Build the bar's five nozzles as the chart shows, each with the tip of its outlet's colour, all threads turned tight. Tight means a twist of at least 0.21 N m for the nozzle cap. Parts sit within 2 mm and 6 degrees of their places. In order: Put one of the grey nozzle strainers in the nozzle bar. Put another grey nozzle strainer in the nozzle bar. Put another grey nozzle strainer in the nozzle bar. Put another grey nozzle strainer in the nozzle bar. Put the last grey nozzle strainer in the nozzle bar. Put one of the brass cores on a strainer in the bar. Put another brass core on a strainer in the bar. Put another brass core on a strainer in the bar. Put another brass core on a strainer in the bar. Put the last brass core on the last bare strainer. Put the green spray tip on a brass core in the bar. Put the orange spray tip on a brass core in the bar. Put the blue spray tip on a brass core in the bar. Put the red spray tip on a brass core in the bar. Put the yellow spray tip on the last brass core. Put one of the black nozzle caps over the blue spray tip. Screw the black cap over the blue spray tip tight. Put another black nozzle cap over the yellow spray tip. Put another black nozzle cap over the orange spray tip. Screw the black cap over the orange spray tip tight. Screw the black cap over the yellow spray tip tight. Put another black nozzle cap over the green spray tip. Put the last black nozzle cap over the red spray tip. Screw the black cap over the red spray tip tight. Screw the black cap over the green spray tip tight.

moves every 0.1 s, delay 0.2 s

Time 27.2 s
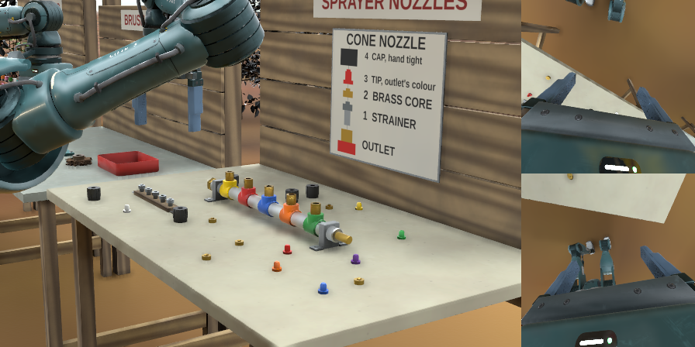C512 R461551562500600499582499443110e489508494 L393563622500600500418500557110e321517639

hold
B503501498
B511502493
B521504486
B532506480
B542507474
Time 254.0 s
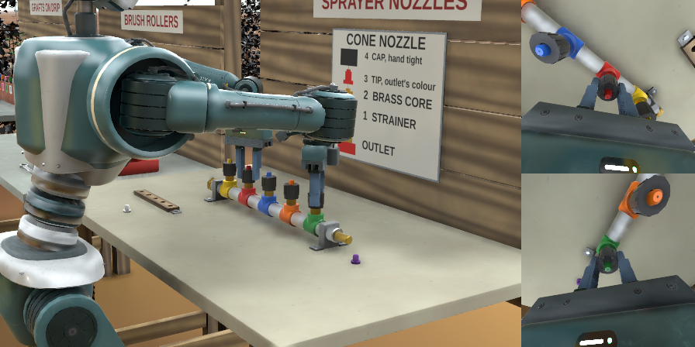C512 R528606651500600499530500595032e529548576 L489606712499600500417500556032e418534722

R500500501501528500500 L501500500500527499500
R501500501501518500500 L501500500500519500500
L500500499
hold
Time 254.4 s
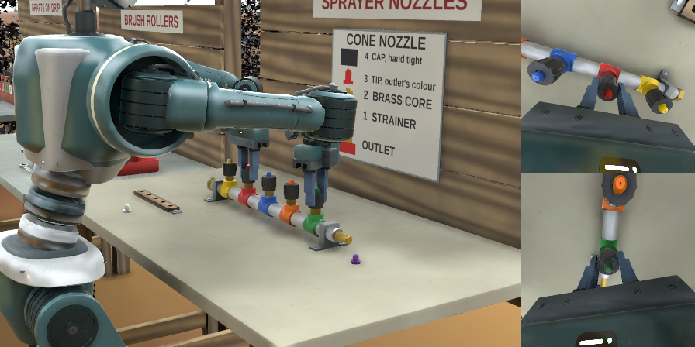C512 R528606651500600499564500576033e529548576 L489606712500600500443500582032e417534722

hold
R500500501500501500540 L500500499500502500540
R500500501500501500540 L500500499500502500540
R500500501500501500540 L500500500500501500540
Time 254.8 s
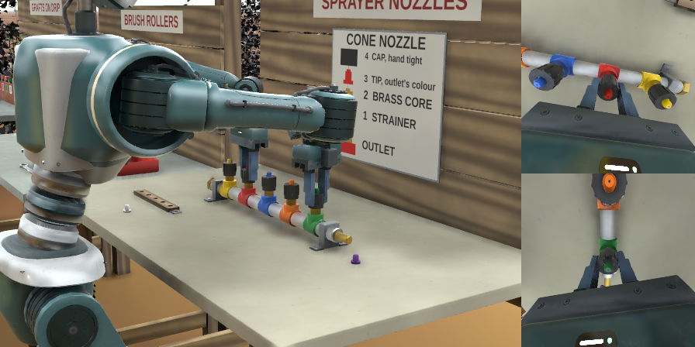C512 R528606651500600500568500573032e529548576 L489606712499600500448500585032e418534722

R500500500500501500533 L500500501500500500537
hold
hold
hold
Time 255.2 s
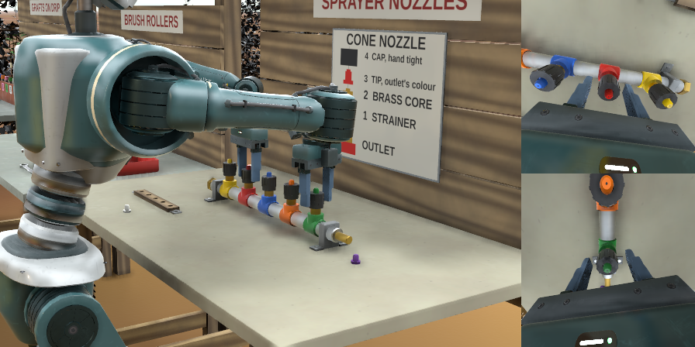C512 R528606651500600500569500572065e529548576 L489606712499600500449500586060e418534722

hold
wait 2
R500496500 L500496500
R500489500 L500488500
R499479497 L497477498
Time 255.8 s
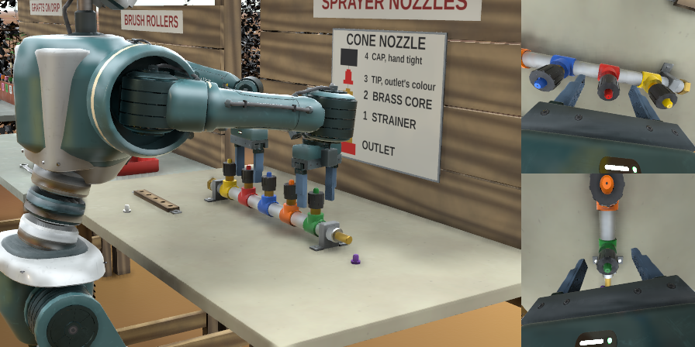C512 R528606651500600500569500572080e529548576 L489606712499600500449500586079e418534722

R497469492 L491467494
R494467481 L481464489e481483503
R489472466e508485467 L469468482e473483504
R486479457 L463473477500500500500e467488505
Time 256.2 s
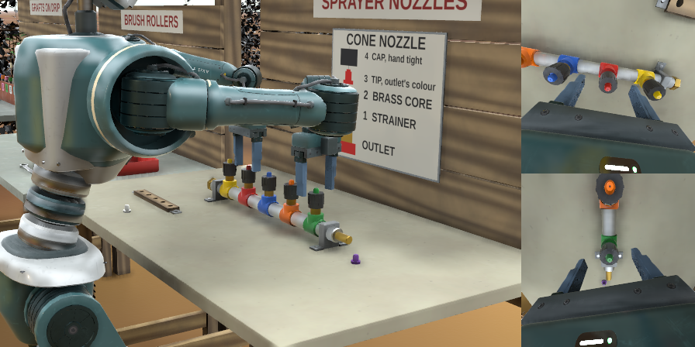C512 R528598649500600500569500572080e530544575 L487597710500600500449500586079e415530722

R485480455 L461475477e468492504
R486481455 L465479479e473493502
R486482456 L470482482
R487484460 L477486487
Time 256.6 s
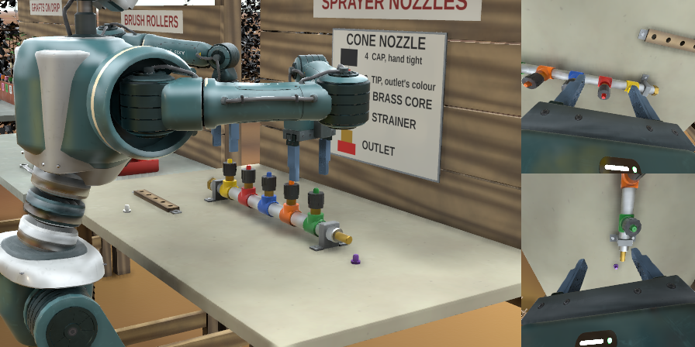C512 R522587633500600500569500572080e533538559 L473585701500600500449500586079e402525724

R489486467 L485491491
R492490476 L492495495
R495493484 L497498498
R497497491500500500500
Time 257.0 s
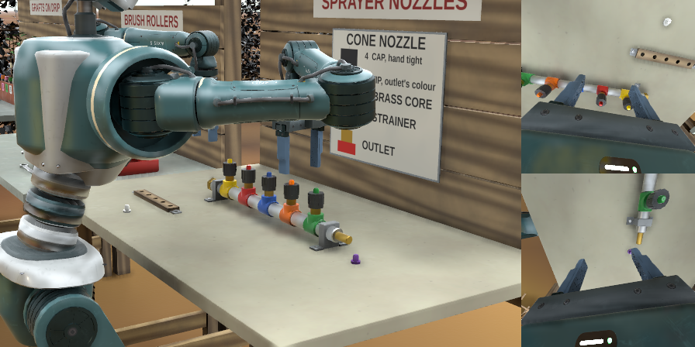C512 R517580615500600500569500572080e533536543 L463578695500600500449500586079e394523724

R499499496
hold
hold
hold
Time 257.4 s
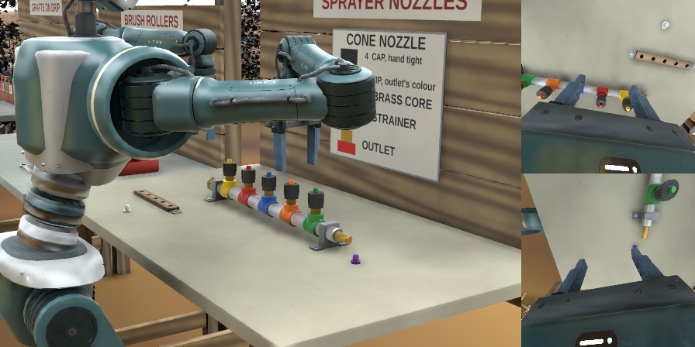C512 R516578611501600500569499572080e533535539 L462578694500600500449500586079e394523724

hold
hold
hold
hold
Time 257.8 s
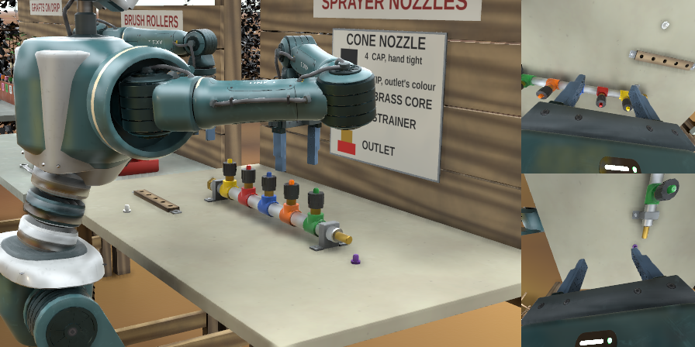C512 R516578611500600500569500572080e533535539 L462578694500600500449500586079e394523724

hold
hold
hold
hold
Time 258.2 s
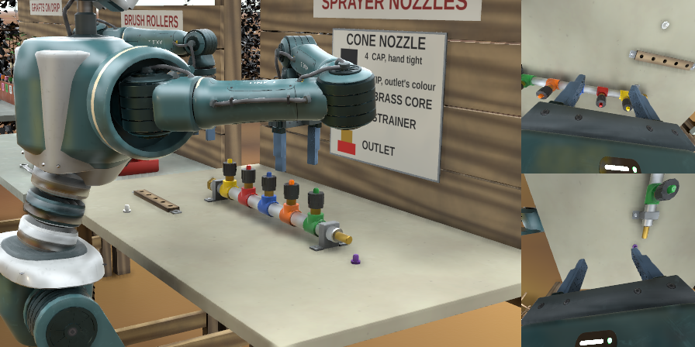C512 R516578611500600500569500572080e533535539 L462578694500600500449500586079e394523724

done
